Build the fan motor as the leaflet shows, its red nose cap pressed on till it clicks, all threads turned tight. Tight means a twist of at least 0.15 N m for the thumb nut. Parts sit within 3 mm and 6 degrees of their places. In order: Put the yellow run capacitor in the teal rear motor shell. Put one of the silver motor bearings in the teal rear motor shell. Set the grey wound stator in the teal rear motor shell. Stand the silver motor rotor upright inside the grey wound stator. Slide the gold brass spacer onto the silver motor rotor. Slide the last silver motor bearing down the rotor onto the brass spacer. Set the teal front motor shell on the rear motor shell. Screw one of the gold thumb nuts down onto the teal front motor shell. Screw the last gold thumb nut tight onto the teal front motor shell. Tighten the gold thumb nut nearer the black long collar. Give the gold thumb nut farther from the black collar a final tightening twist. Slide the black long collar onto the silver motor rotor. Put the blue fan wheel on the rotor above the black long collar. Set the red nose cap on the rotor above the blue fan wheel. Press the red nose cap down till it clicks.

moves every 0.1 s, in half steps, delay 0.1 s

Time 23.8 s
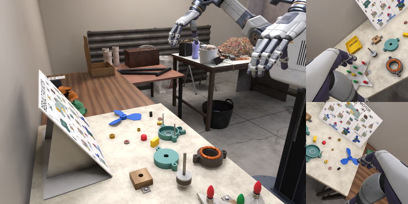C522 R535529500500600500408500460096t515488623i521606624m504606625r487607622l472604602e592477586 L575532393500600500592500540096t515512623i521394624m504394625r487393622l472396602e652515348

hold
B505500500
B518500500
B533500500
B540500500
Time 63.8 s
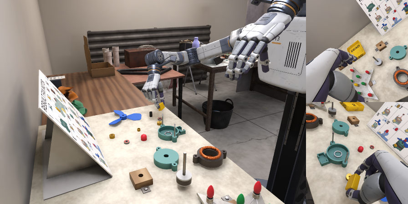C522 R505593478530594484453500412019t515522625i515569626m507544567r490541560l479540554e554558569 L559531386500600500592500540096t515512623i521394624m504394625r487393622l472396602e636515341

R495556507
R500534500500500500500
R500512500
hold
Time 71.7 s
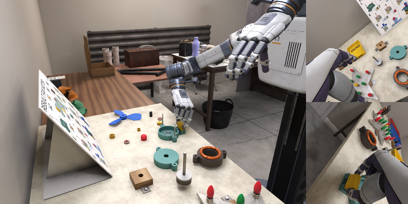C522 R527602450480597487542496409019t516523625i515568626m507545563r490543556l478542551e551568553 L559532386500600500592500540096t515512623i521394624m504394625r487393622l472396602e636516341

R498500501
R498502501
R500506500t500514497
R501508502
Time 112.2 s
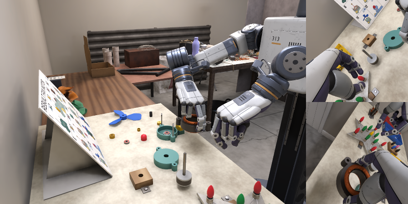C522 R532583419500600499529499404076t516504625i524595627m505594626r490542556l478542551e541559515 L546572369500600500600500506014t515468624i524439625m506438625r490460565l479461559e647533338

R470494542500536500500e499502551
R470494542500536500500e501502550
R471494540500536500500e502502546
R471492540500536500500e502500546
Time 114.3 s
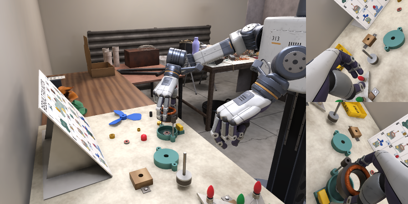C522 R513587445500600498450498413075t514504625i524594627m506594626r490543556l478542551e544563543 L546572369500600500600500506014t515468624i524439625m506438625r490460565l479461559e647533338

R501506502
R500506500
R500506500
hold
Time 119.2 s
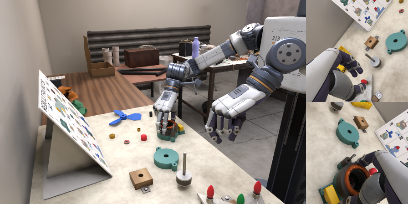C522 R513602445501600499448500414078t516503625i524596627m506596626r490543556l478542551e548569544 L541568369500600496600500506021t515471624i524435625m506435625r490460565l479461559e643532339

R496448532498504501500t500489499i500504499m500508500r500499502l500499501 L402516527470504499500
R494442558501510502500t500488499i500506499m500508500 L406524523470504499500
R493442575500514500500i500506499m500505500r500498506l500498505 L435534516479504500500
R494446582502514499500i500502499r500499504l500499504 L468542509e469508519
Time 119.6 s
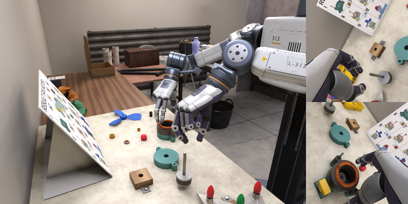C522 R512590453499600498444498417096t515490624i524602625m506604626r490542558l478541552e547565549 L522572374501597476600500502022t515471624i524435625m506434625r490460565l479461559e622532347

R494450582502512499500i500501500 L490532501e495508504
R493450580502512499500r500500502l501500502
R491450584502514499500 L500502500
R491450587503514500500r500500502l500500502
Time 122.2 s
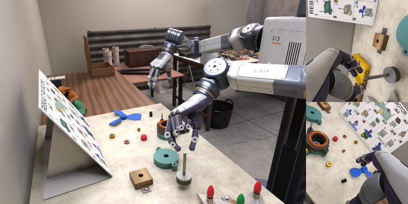C522 R508572491500600500428500431096t516489623i524604625m506605626r490540566l478539560e559548580 L519579375501577437600501503022t515471624i524435625m506434625r490460565l479461559e610532356

L500512506463498497500e469498529
L500512503465498499500e473500526
L500522503477500498500
L500528500
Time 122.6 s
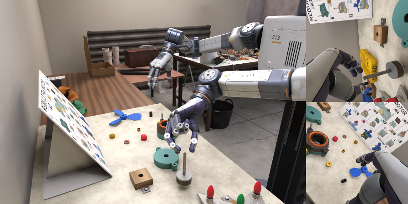C522 R508572492500600500428500431096t516489623i524604625m506605626r490540566l478539560e559548580 L519581375502558419600500503022t515471624i524435625m506434625r490460565l479461559e604532361

L500530500500500500500
L500532500
L500520500
hold
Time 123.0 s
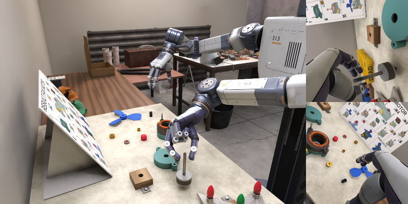C522 R508572491500600500428500431096t516489623i524604625m506605626r490540566l478539560e559548580 L519587375503557418600500503022t515471624i524435625m506434625r490460565l479461559e603536363

hold
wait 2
L500500497t500494500i500504500m500505500
hold
Lm500505500
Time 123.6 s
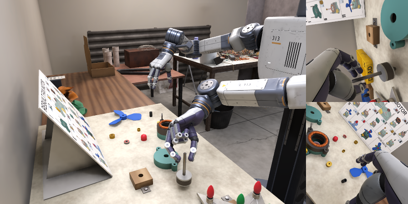C522 R508572491500600500428500431096t516489623i524604625m506605626r490540566l478539560e559548580 L519587375503558418600500503017t515469624i524437625m506437626r490460565l479461559e603536363

Lt500496500i500504500m500505500
Lt500496500m500505500
Lt500496500i500504500m500506500
Lt500496500i500504500m500506500
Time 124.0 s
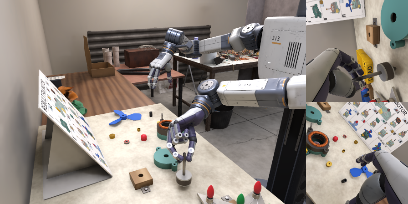C522 R508572491500600500428500431096t516489623i524604625m506605626r490540566l478539560e559548580 L519587375503558418600500503006t515463624i524441625m506443626r490460565l479461559e603536363

Li500504500m500506500
Lt500498499i499500500m500501499
Lt501492497i499502499m500503498l500500499
Lt501487495i499504498m499505496r500500497l501500497
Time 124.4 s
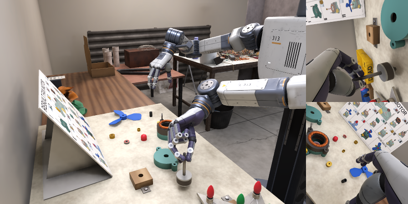C522 R508572491500600500428500431096t516489623i524604625m506605626r490540566l478539560e559548580 L519587375503558418600500503003t515463625i524443625m506446626r490460565l479461559e603536363

Lt501485494i499507497m499507496
Lt501487496r500500497l501499497
Li498508497m500504498r500500497l501499498
Lt501489496l500500498
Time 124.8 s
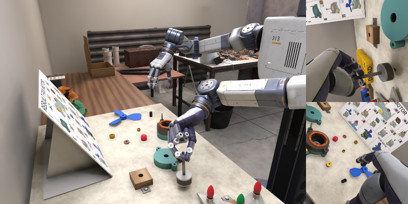C522 R508572491500600500428500431096t516489623i524604625m506605626r490540566l478539560e559548580 L519588375503558418600500503000t515459624i524442625m506449624r490460562l479460556e603536363

Lr500500497l500500498
hold
L500498500t501489496i498509497r500499497l500499498
L500490500
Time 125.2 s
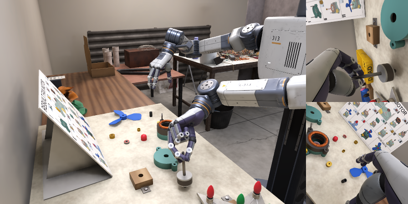C522 R508572491500600500428500431096t516489623i524604625m506605626r490540566l478539560e559548580 L519588375503558418600500503000t515459623i524442625m506449624r491460559l479460553e603536363

L500480500
L501474502m500504498r499499499l500499499
L501478502i500502499r499499499l500499499
L500486500t499501502i501500502m500500502r500501509l500502508
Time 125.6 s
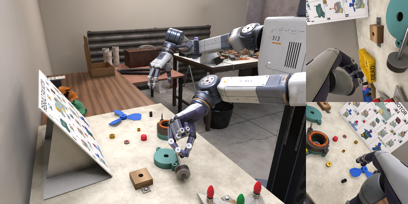C522 R508572491500600500428500431096t516489623i524604625m506605626r490540566l478539560e559548580 L519584375502558418600500503000t516456623i523447624m506449624r490458557l479459552e603535362

hold
Li501503501m500501501
L500500500t500496498i500502499m500503498l500500501
L500482500t501488496i499505498m499506497r500500498l501499498
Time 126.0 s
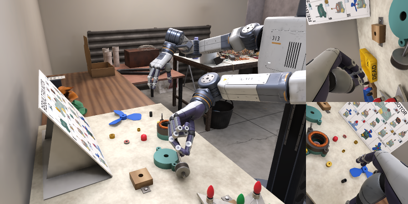C522 R508572491500600500428500431096t516489623i524604625m506605626r490540566l478539560e559548580 L519582375503558418600500503000t515458625i524447626m506449626r490460566l478461560e603534362

L500458500t500495498i499502499m500502498
L501452510508500501500t500501500i500497500m500497500
L501464526517498501500t499515501i501486501m501484501r499500500l500500501
L500486534527496501500t499527501i501476501m501477501r500500502
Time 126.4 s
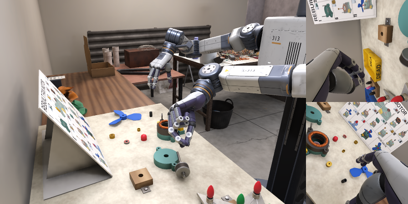C522 R508572491500600500428500431096t516489623i524604625m506605626r490540566l478539560e559548580 L519575376502561421600500503000t516458624i524446625m506447625r490460564l479460558e604531361

L498506541533494501500t500528500i500476500m500474500r500500502
L499532535527496501500t500518499l500500501
L501554526517498501500i499493499e498522504
L502572514
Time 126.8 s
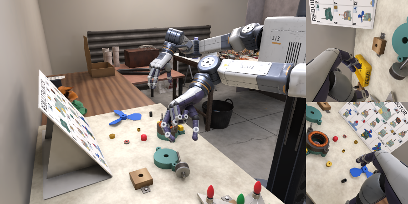C522 R508572492500600500428500431096t516489623i524604625m506605626r490540566l478539560e559548580 L519579385504575434600500506051t515486625i524420626m507420626r490460566l479461559e603533362

L500582506
L498580501
L500570500
L500544500
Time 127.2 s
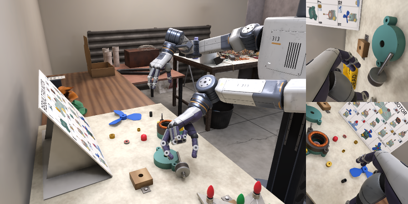C522 R508572491500600500428500431096t516489623i524604625m506605626r490540566l478539560e559548580 L519595386504576436600500507054t515488624i524419625m507419625r490460566l479461559e603541364

L502518499
hold
hold
L498514501502498499500
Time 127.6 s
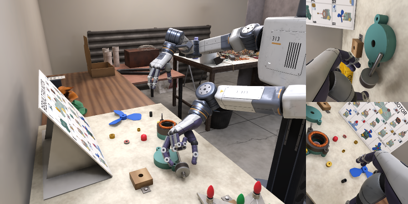C522 R508572491500600500428500431096t516489623i524604625m506605626r490540566l478539560e559548580 L519599386504576435600500507054t515488624i524419625m507419625r490460566l479461559e603544364

L497528500
L497532500500498500500
L499524498e497504505
L501514502e500502503
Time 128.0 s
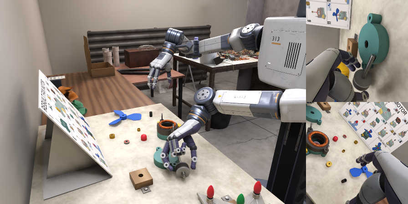C522 R508572491500600500428500431096t516489623i524604625m506605626r490540566l478539560e559548580 L519605386506577436600500508054t515488624i524419625m507419625r490460566l479461559e602547366

L500504500
hold
Lt500494500i500505500m500505500
hold
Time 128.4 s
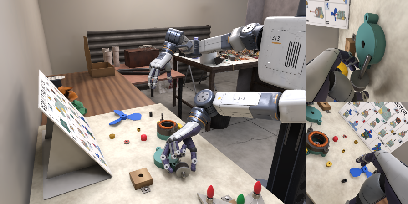C522 R508572491500600500428500431096t516489623i524604625m506605626r490540566l478539560e559548580 L519606386505576436600500508054t515488624i524419625m507419625r490460566l479461559e602547366

Lt500495500i500505500m500505500
Lt500496500i500505500m500505500
Lt500496500i500505500m500505500
Li500505500m500505500
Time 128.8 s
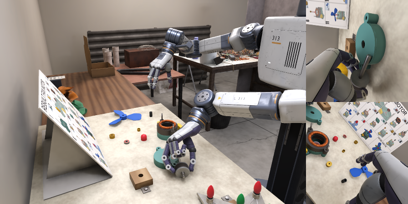C522 R508572492500600500428500431096t516489623i524604625m506605626r490540566l478539560e559548580 L519606386505576436600500508041t515481624i524426625m506426626r490460566l479461559e602547366

Lt500500499i500501500m500501500
Lt501487498i499505499m500506498r500500499l500500499
Lt502473493i499511497m499512495r500500497l500500497
Lt503464489i498516496m499516494
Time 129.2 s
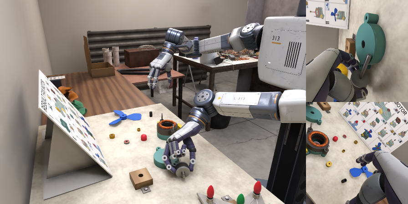C522 R508572492500600500428500431096t516489623i524604625m506605626r490540566l478539560e559548580 L519606386505576436600500508038t515480624i524428625m507427625r490460565l479461559e602547366

Li498516496m499516494r500500497l501499497
Lt503465488i498518495m500517494r500500497
Lr500500497l501499498
Lt502466488r500500497l500500498
hold
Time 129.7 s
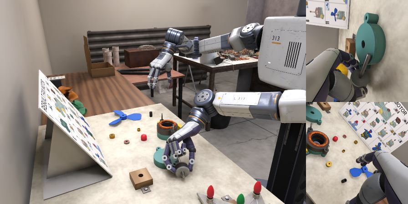C522 R508572492500600500428500431096t516489623i524604625m506605626r490540566l478539560e559548580 L519606386505576436600500508036t516479624i524428625m507428625r490460561l479459555e602547366

L500496500m499518494r500499497l500500498
L500474500
L500448500
L497430505503500500500r499499499l500499499
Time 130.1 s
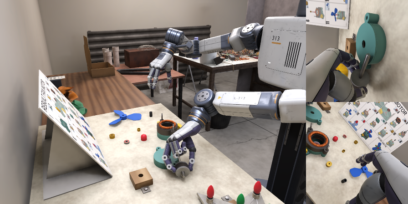C522 R508572491500600500428500431096t516489623i524604625m506605626r490540566l478539560e559548580 L519604386506576436600500508036t515479624i524428625m507428625r490459558l479459553e602546366

L495430510507500502500e498464491
L494448508518500503500
L494472505531500502500r500499499l500500499
L495486504537500503500
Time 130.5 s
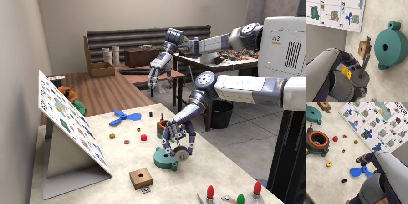C522 R508572492500600500428500431096t516489623i524604625m506605626r490540566l478539560e559548580 L518591387505581441600500508036t515479624i524428625m506428625r490458557l478458552e603540364

L494488505537500503500
L492490507537500503500
L491488508538500504500
L492490509538500504500
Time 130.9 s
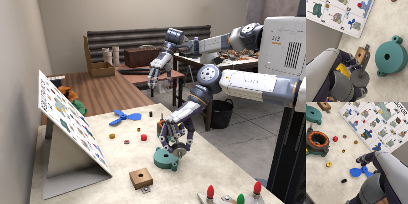C522 R508572491500600500428500431096t516489623i524604625m506605626r490540566l478539560e559548580 L517589389503594465600500508036t515479624i524428625m506428625r490458556l478459551e607541359

L492492509538500504500
L491492508537500503500e516506488
L491492508537500503500e515508490
L491492508537500503500e516512491
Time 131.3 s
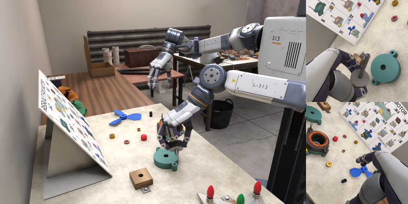C522 R508572491500600500428500431096t516489623i524604625m506605626r490540566l478539560e559548580 L514588393501600495600500508036t515479624i524428625m506428625r490458556l478459551e612544356

L491494508538500504500e518520493
L491492508538500504500e515518495
L494496508537500503500e513520497
L492494509538500504500e511522498
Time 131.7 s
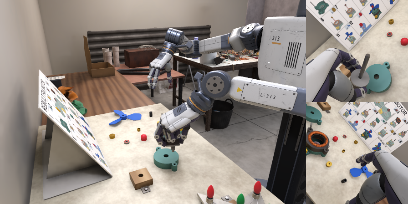C522 R508572491500600500428500431096t516489623i524604625m506605626r490540566l478539560e559548580 L513587395499598520600500508036t515479624i524428625m506428625r490458556l478459551e614547355

L491496508538500504500
L492496507537500503500
L494496508537500503500
L494500508537500503500
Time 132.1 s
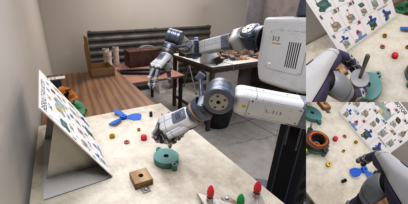C522 R508572491500600500428500431096t516489623i524604625m506605626r490540566l478539560e559548580 L511586398497589546600500508036t515479624i524428625m506428625r490458556l478459551e616552355

L492502507537500503500
L492508507534498503500
L492512507527498503500
L495522507515500503500
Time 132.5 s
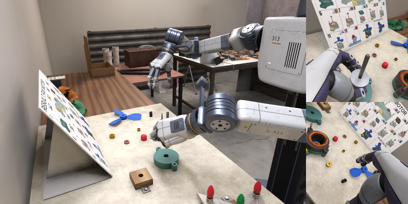C522 R508572491500600500428500431096t516489623i524604625m506605626r490540566l478539560e559548580 L509586400495573568600500508036t514479624i524428625m506428625r490458556l478459551e617559358

L498528504
L500534503
L501530502
L500518500
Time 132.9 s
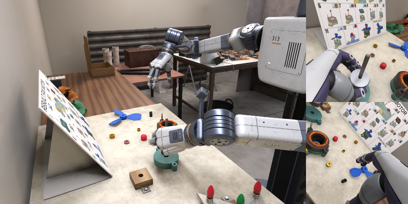C522 R508572491500600500428500431096t516489623i524604625m506605626r490540566l478539560e559548580 L508592401494569573600500508036t514479624i524428625m506427625r490458556l478459551e617564361

hold
hold
hold
hold
L503498500496500498500
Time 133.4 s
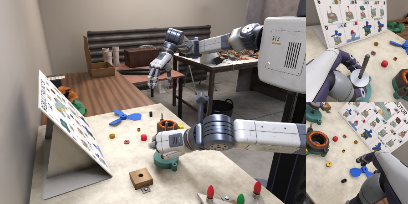C522 R508572491500600500428500431096t516489623i524604625m506605626r490540566l478539560e559548580 L508594401494569573600500508036t514479624i524428625m506427625r490458556l478459551e617565361

L506498500493500495500
L503498500495500497500
hold
Lt505466488r500499500
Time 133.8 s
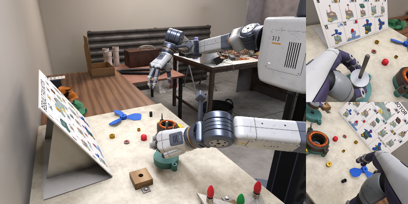C522 R508572491500600500428500431096t516489623i524604625m506605626r490540566l478539560e559548580 L509595401495571570600498508036t514479624i524428625m506427625r490458556l478459551e617564361

hold
hold
L501498502
hold
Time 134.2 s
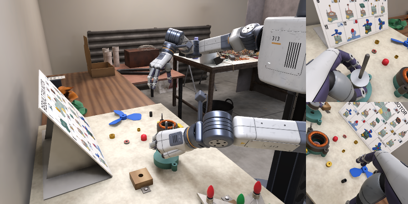C522 R508572491500600500428500431096t516489623i524604625m506605626r490540566l478539560e559548580 L509595401495571570600498508036t515479624i524428625m506428625r490457556l478459551e617564361

hold
hold
L500500500
L500506500
L500508500
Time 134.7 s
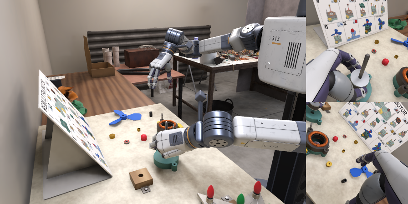C522 R508572491500600500428500431096t516489623i524604625m506605626r490540566l478539560e559548580 L509595402495571570600498508036t515479624i524428625m506428625r490457556l478459551e617564361

L502510499
L502510499e502498499
L500510500
L500508500
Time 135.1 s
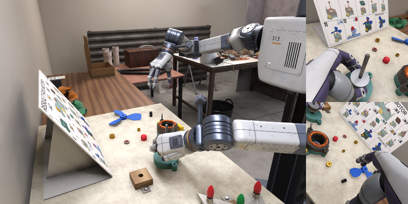C522 R508572491500600500428500431096t516489623i524604625m506605626r490540566l478539560e559548580 L509598402496571570600498508036t515479624i524428625m506428625r490457556l478459551e617565361

L500510500
L500510500
L500510500
L502508499
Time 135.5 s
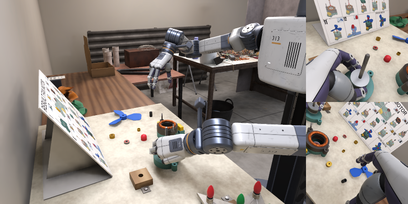C522 R508572491500600500428500431096t516489623i524604625m506605626r490540566l478539560e559548580 L509600402495571570600498508036t515479624i524428625m506428625r490457556l478459551e617565362

L502508499
L500508500
L500510500
L500508500
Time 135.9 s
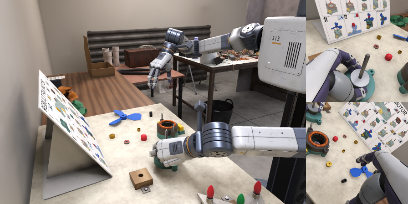C522 R508572491500600500428500431096t516489623i524604625m506605626r490540566l478539560e559548580 L509602401495571570600499508036t515479624i524428625m506428625r490457556l478459551e617566362

L500498500
hold
hold
hold
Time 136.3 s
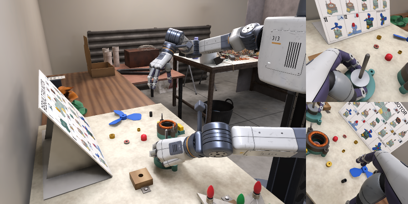C522 R508572491500600500428500431096t516489623i524604625m506605626r490540566l478539560e559548580 L509602401495571570600499508036t515479624i524428625m506428625r490457556l478459551e617566362

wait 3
Ri498501500m499493500
Ri496501499m498469494
Rt499499500i493501499m499447473
Ri494502499m501452456
